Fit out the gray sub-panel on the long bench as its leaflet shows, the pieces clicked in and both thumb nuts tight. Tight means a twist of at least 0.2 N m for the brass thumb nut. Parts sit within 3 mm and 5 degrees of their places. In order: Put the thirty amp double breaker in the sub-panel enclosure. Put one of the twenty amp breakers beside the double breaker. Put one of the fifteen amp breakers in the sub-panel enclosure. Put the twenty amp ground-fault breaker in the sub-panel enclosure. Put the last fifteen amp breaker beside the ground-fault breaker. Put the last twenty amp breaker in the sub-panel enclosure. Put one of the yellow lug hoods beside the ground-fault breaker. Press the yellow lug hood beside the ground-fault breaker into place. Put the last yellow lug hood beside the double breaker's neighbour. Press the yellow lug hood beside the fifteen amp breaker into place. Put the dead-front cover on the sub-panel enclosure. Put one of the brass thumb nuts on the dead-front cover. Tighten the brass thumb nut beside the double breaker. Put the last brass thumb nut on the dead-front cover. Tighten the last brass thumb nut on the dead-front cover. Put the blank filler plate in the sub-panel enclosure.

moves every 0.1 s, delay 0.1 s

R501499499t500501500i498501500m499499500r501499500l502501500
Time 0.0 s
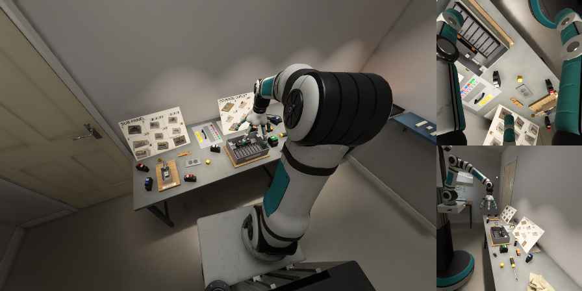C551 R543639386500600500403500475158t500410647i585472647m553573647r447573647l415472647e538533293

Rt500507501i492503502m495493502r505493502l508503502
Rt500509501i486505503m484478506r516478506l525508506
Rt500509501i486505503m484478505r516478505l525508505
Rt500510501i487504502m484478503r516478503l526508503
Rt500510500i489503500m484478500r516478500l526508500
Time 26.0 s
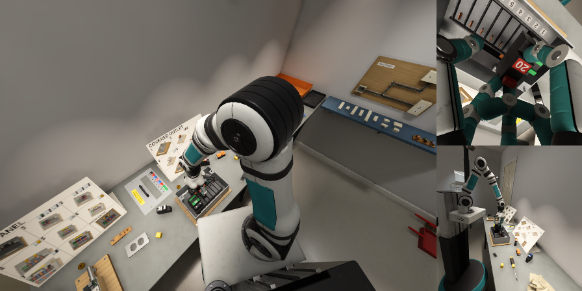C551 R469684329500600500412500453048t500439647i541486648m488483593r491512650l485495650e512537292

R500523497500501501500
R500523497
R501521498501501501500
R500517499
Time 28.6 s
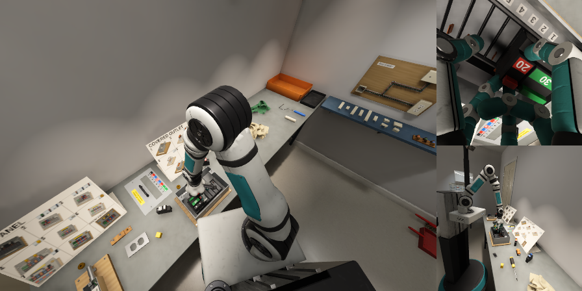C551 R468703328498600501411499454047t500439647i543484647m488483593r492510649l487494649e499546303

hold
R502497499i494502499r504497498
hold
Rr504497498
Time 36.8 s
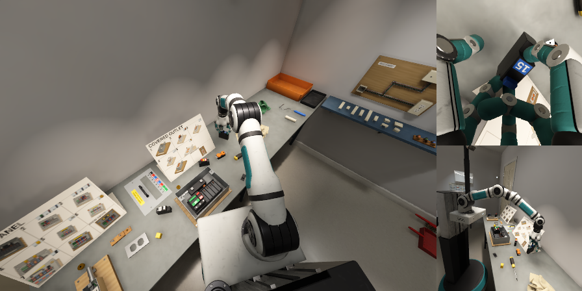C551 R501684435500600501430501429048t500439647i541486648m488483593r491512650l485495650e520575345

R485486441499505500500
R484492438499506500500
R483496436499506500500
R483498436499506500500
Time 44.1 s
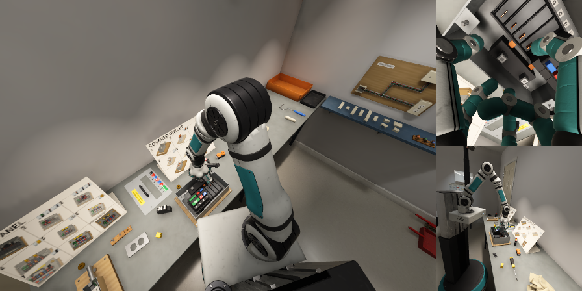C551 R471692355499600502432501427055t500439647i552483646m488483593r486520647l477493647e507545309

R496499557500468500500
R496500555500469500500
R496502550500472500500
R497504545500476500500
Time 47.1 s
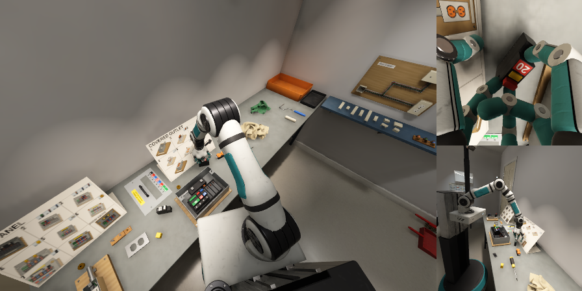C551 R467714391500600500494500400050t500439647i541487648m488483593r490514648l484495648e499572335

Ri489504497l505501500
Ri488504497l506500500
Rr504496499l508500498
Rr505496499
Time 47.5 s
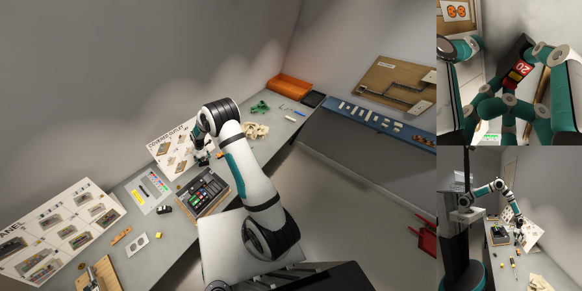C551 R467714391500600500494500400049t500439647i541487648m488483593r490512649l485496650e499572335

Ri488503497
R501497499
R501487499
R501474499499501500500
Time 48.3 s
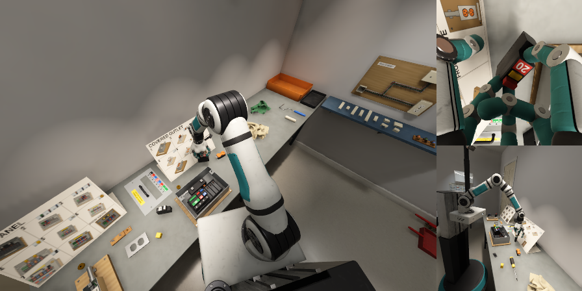C551 R468691389500600500474500403049t500439647i541486648m488483593r490512650l485496650e504559327

R508458464500527500500
R511472448499530500500
R513485441499531500500
R513494441499530500500
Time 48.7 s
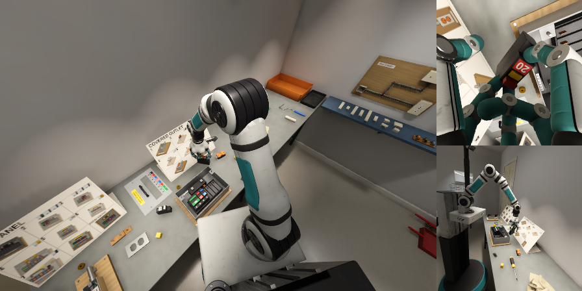C551 R471681371499600501440500420049t500439647i541486648m488483593r490512650l485496650e511545311

R512498444499526500500
R511500448499522500500
R511501454499518499500
R510502460499514499500
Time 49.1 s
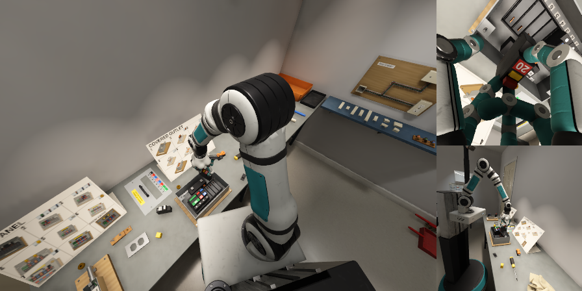C551 R476681349500600500416500445049t500439647i541486648m488483593r490512650l485496650e515538299

R508504467500509500500
R506505474500505500500
R504503485
hold
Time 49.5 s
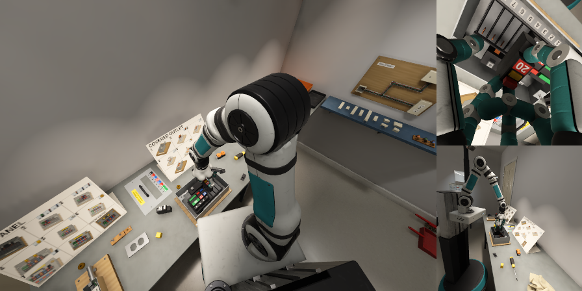C551 R478683338500600501412501453049t500439647i541486648m488483593r490512650l485496650e516536295

hold
hold
R501509499499500501500
R501519498500500501500
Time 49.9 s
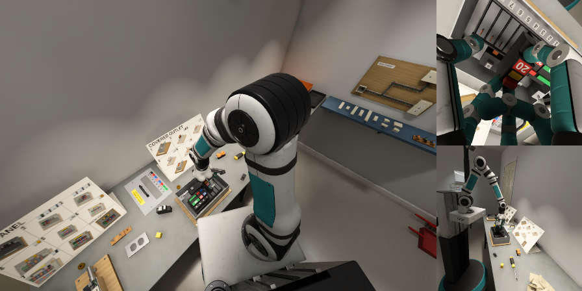C551 R478684338500600500412500453049t500439647i541486648m488483593r490512650l485496650e515537296

R501524498501500501500
R500524498501501502500
R500522498
R500518498
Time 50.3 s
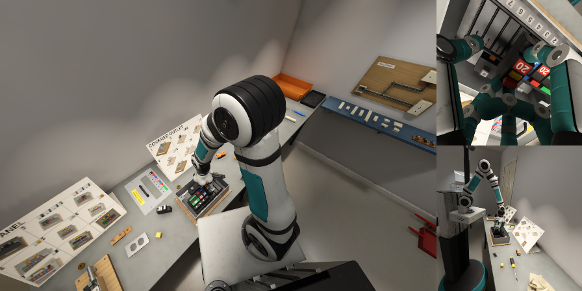C551 R478695338498600501411498454049t500439647i541486648m488483593r490512650l485496650e509541303

R500513499
R501510499500500501500
R501507499
R501506499
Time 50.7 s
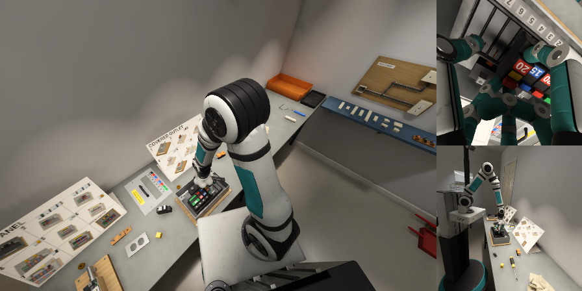C551 R478700337497600500411498454049t500439647i541486648m488483593r490512650l485496650e506544306

R501506499
R501506499
hold
R501501499
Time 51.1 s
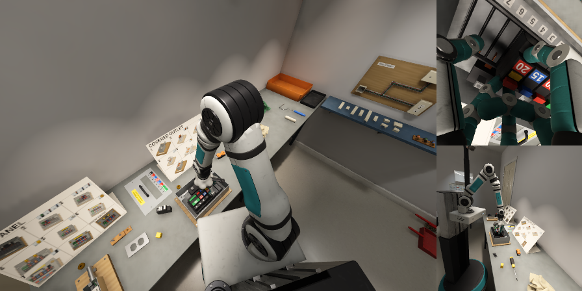C551 R478702337497600500411498454049t500439647i540486648m488483593r490512650l485496650e505545308

hold
hold
R501505499
R501510499
R502515499
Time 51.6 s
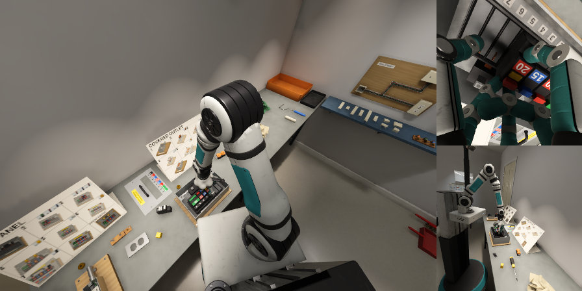C551 R477703338497600501411498454048t500439647i541486647m488483593r491511650l486496649e504546309

R502520498500500500500i489504498l503500499
R502520498r501498499
R503520497i487504499
hold
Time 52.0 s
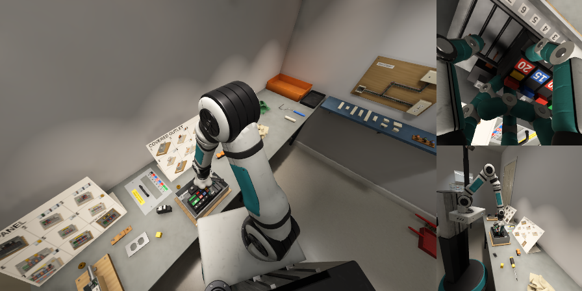C551 R476704339497600501411498454047t500439647i544485646m488483593r493511648l488495648e503547310

hold
R503511497
R503502497
R503499497
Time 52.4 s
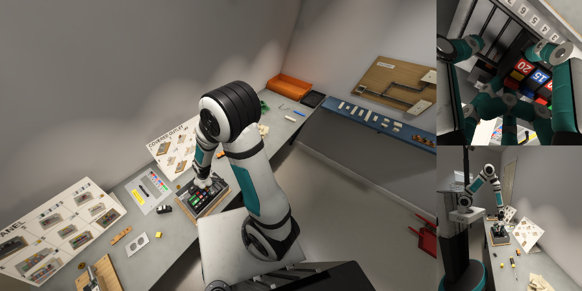C551 R477703338498600501411498454048t500439647i542486647m488483593r491511649l486495649e504546309

R502497498l504500499
R501497499i490503498r504497498
Ri491503499
Ri492503499r504498498
Rr503498499l504500499
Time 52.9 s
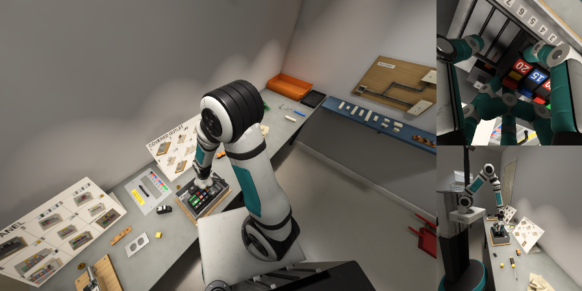C551 R478702337497600501411498454048t500439647i541486648m488483593r490511649l485495650e505545308

Ri509497500r497504500l495498500
hold
Ri509497500r497505500l495498500
Ri508498499r497505500l495498500
Ri504499499r497505500l495498500
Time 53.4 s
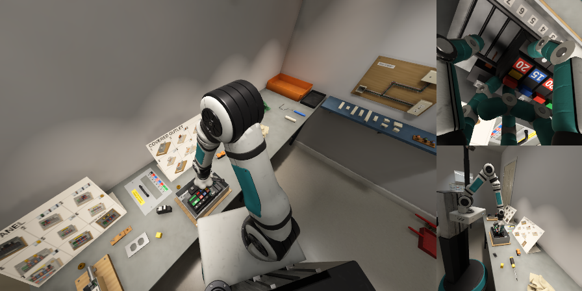C551 R478702337497600501411498454052t500439647i550483648m488483593r488515649l480494650e505545308

Ri502500499r497505500l495498500
Rl496499500
Ri500501499r499502499l498499499
Rl499500499
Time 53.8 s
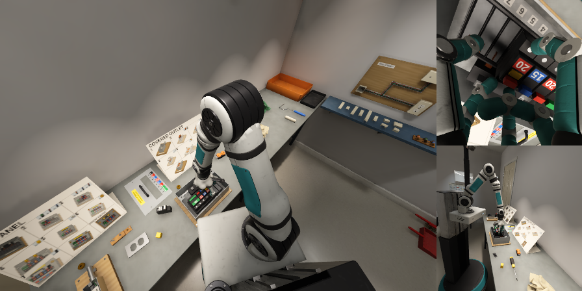C551 R478702337497600501411498454056t500439647i552483647m488483593r485520649l475492649e505545308

Rr501500498l500500498
Rr501499498l501501498
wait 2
R502489499
R502477499
R502470499
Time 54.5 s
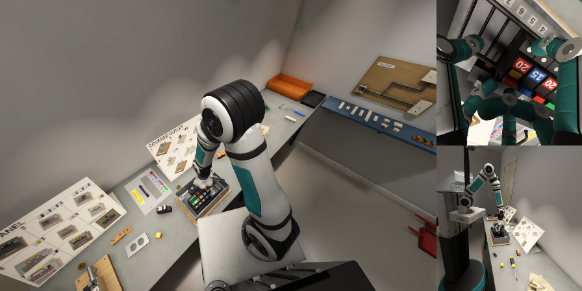C551 R478698337497600501411498454055t500439647i553483647m488483593r486519646l476493647e508542304

R501471499
R501481499
hold
R501499500
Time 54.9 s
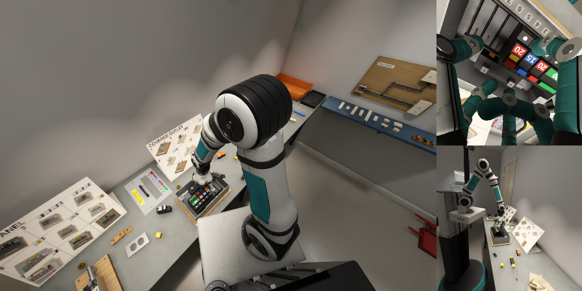C551 R478690337497600501411498454055t500439647i553483647m488483593r486519646l476493647e512538299

hold
hold
hold
B499501500
B496504500
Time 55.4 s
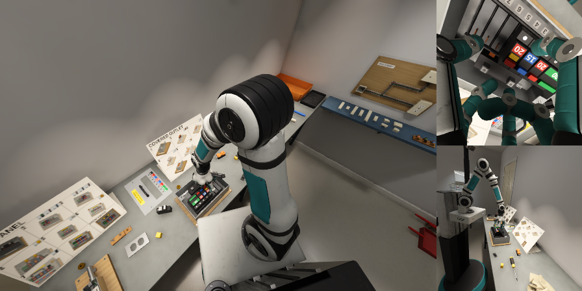C551 R478690337497600501411498454055t500439647i553483647m488483593r486519646l476493647e512538299

B491509500
B487514500
B482518500
B478522500
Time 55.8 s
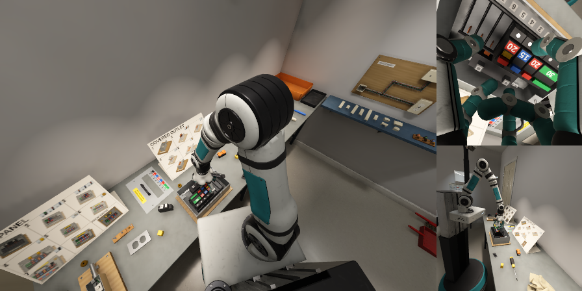C551 R477690337497600501411498454055t500439647i553483647m488483593r486519646l476493647e511538297

B474526500
B472530500
B469532499
B466535499
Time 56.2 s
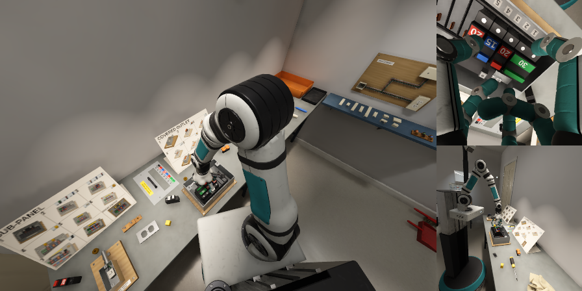C551 R477690337497600501411498454055t500439647i553483647m488483593r486519646l476493647e511538296

B464537500
B462538500
B461539500
B461540500
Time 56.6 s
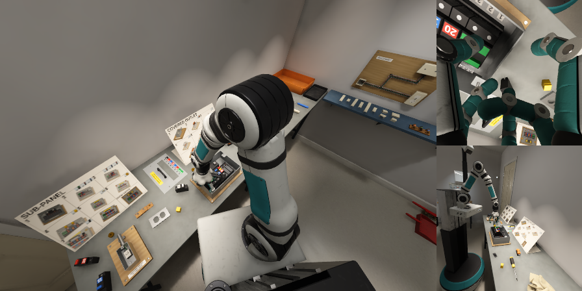C551 R478690337497600501411498454055t500439647i553483647m488483593r486519646l476493647e511538296

B461540500
B462539500
B463538500
B465536500
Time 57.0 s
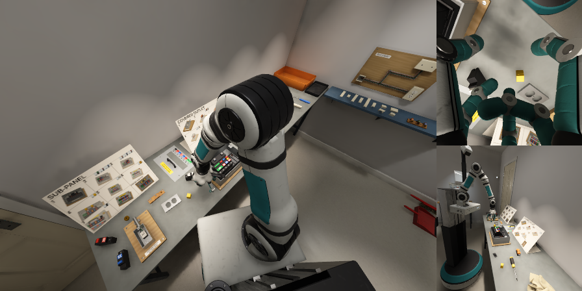C551 R478690337497600501411498454055t500439647i553483647m488483593r486519646l476493647e511538297

B467534499
B470531499
B473527500
B477524500
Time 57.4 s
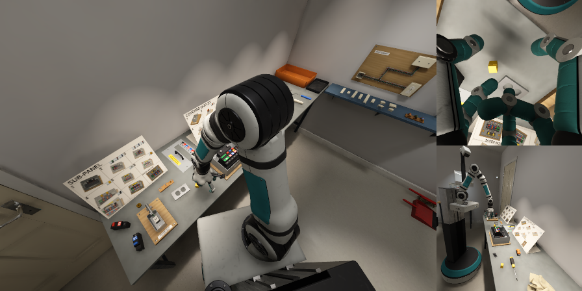C551 R478690337497600501411498454055t500439647i553483647m488483593r486519646l476493647e512538298

B481520500
B485516500
B489511500
B493507500
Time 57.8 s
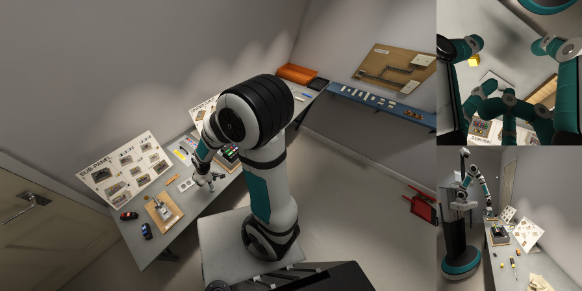C551 R478690337497600501411498454055t500439647i553483647m488483593r486519646l476493647e513538299

hold
hold
hold
hold
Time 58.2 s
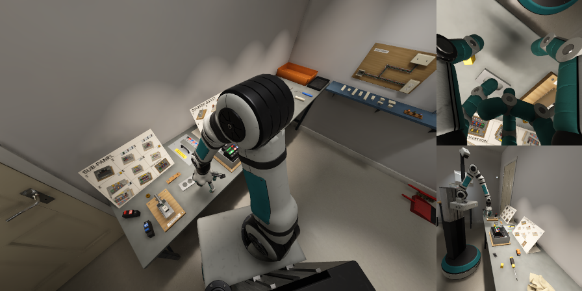C551 R478690337497600501411498454055t500439647i553483647m488483593r486519646l476493647e513538299

hold
hold
hold
hold
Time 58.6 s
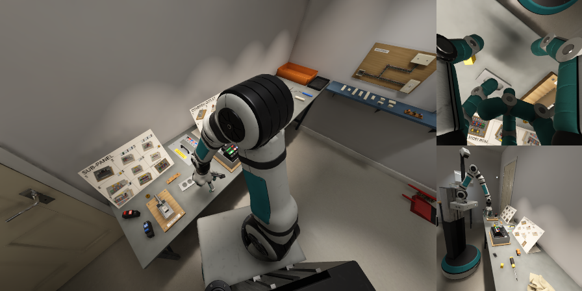C551 R478690337497600501411498454055t500439647i553483647m488483593r486519646l476493647e513538299

R491500492500507500500
R480500483500516500500
R472500477499527500500
R469500474499535501500
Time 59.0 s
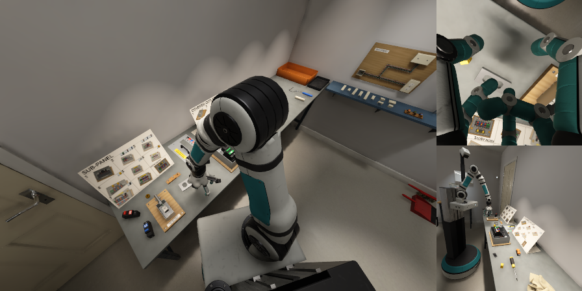C551 R470690331498600501403498475055t500439647i553483647m488483593r486519646l476493647e509539296

R469500474499539501500
R470500476498540500500
R472500477498541500500
R473500478499542501500
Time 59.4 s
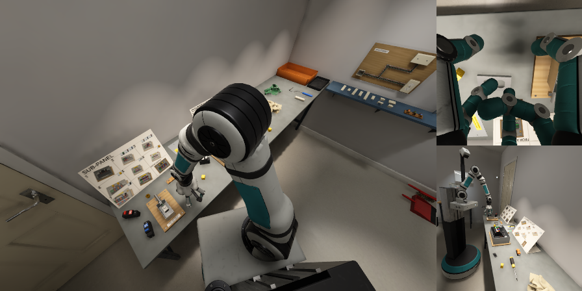C551 R457690321499600501405499533055t500439647i553483647m488483593r486519646l476493647e502540293

R473500478499542501500
R474500479499542501500
R474500479499543501500
R474500479499544501500
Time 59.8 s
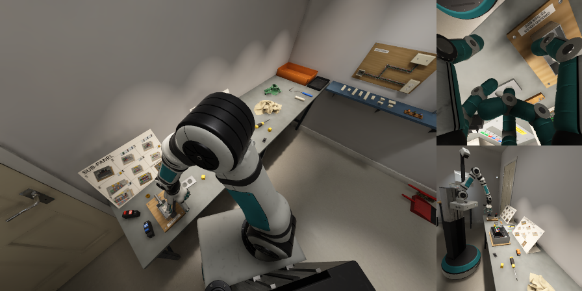C551 R445691312499600501443498582055t500439647i553483647m488483593r486519646l476493647e497542289

R474500478498545500500
R474500478498545500500
R473500479499544500500
R473500479499544500500
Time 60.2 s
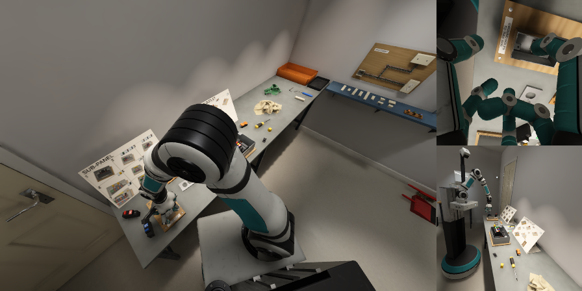C551 R434691302500600500505500600055t500439647i553483647m488483593r486519646l476493647e490545285

R472501478499545501500
R472501477500545501500
R470502475500545500500
R468503474499544500500
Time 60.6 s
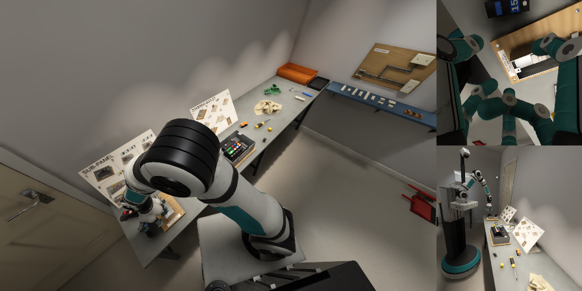C551 R421692292500600500565500576055t500439647i553483647m488483593r486519646l476493647e483549281

R468506474499542500500
R471509476500537500500
R479515483500528500500
R491522492500517501500
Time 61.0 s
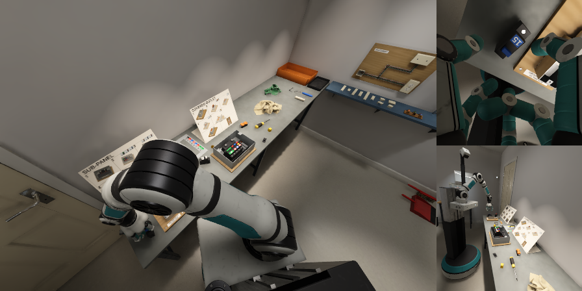C551 R409697283501600500595499532055t500439647i553483647m488483593r486519646l476493647e475556277

R499520498499508501500
R501509501499503501500
R501501501
hold
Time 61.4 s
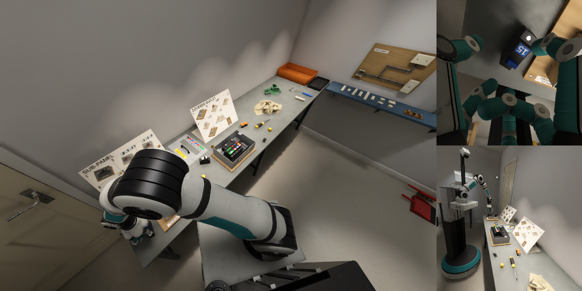C551 R408702282500600499597500525055t500439647i553483647m488483593r486519646l476493647e472559277

hold
R501508501501500500500
R501517502
R501520501
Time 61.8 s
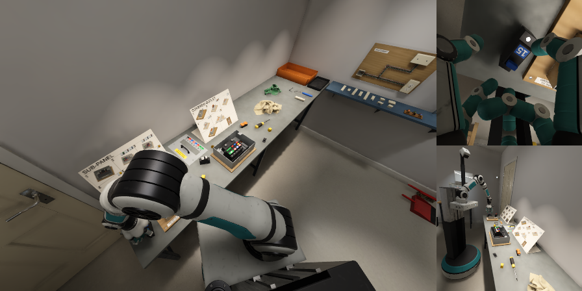C551 R408706282500600500597500525055t500439647i553483647m488483593r486519646l476493647e470562277

R500518501
R501516500
R502512500
R501506500
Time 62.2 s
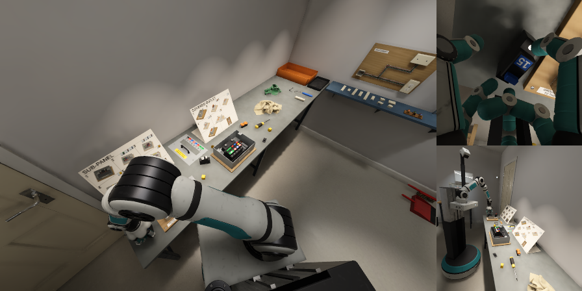C551 R408713283500600500597500525055t500439647i553483647m488483593r486519646l476493647e466566277

R501501500
hold
hold
Ri491503500r503496500l505501500
Ri492502501
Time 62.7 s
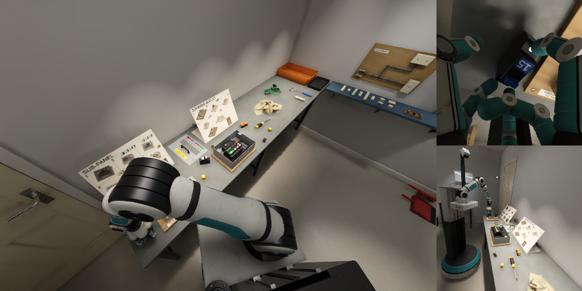C551 R408714283500600500597500525054t500439647i551484647m488483593r486519646l477493647e466567277

Ri492502500r503496500l505501500
Ri492502500r503496500l505502500
Ri492503500r503496500l505502500
Ri492503500r503496500l505502500
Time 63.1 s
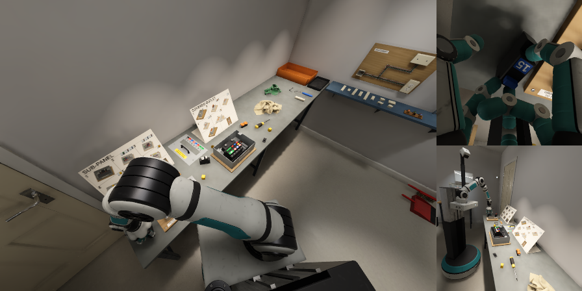C551 R408713283500600500597500525050t500439647i542486647m488483593r490514647l483495647e466567277

Ri492503499r503496500l505502500
Ri490503498r503496500l505501500
Ri489504497r504496499l505501499
Rr504496500l507501499
Rr505496499l507501498
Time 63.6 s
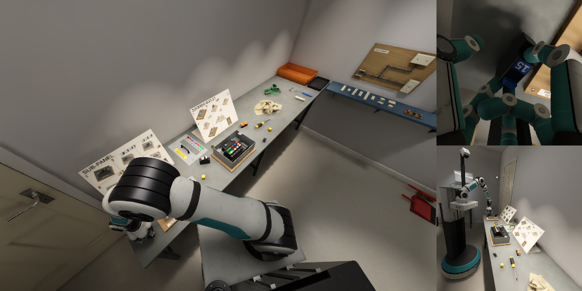C551 R408713283500600500597500525049t500439647i541487648m488483593r490512649l485496649e466566277

hold
R501498500
R501487500
R501472500501499500500
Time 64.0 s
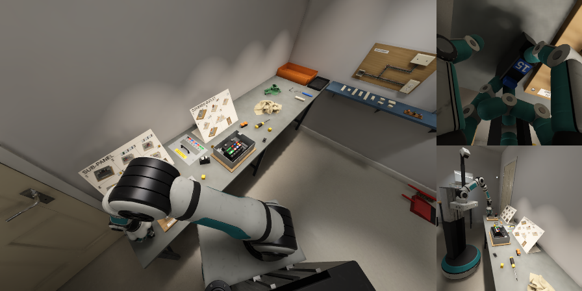C551 R408713283500600500597500525049t500439647i541487648m488483593r491512650l485496650e467565277

R501459500501494500500
R503451501500489500500
R506446506500483500500
R513445514500479500500
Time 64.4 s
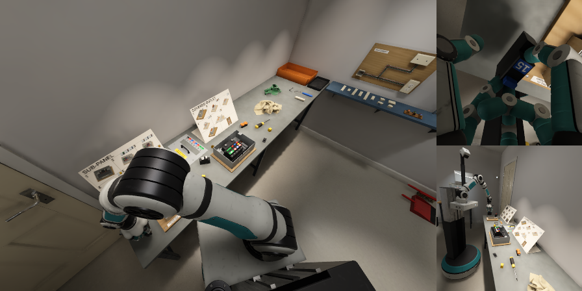C551 R409695283500600500593500536049t500439647i541487648m488483593r490512650l485496650e478553277

R526456528500476499500
R537470540500474499500
R542483547500472499500
R544491549500471500500
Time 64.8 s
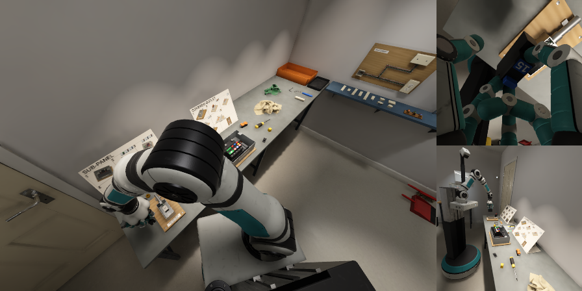C551 R422678299500600500571500571049t500439647i541487648m488483593r491512650l485496650e493543282

R545496549500470500500
R545498549500468499500
R545499549501466499500
R545500549501466500500
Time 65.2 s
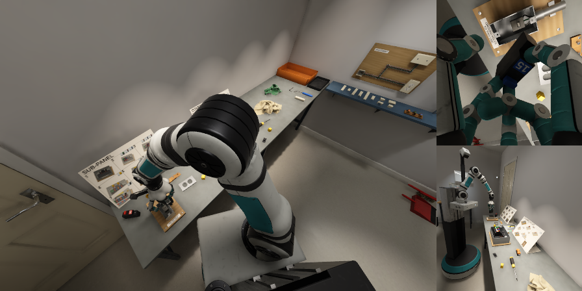C551 R441677320500600500531500595049t500439647i541487648m488483593r491512650l485496650e502539289

R545500549501465500500
R544499549501465500500
R544500548501465499500
R543500548501465499500
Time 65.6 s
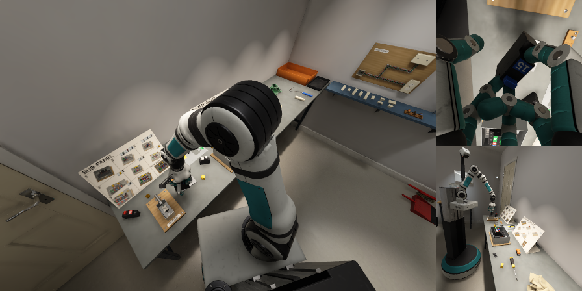C551 R457677339499600500487500599049t500439647i541487648m488483593r491512650l485496650e510538296

R543499548501464499500
R544499549501464500500
R545500549501464500500
R545499550501464499500
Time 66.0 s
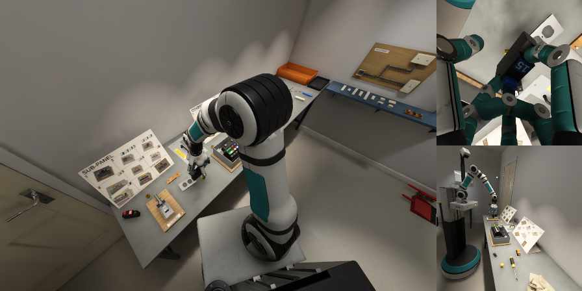C551 R475677360499600500439500579049t500439647i541487648m488483593r491512650l485496650e515540304

R545499550501465499500
R545500550500466499500
R545500549500467500500
R545499550501467500500
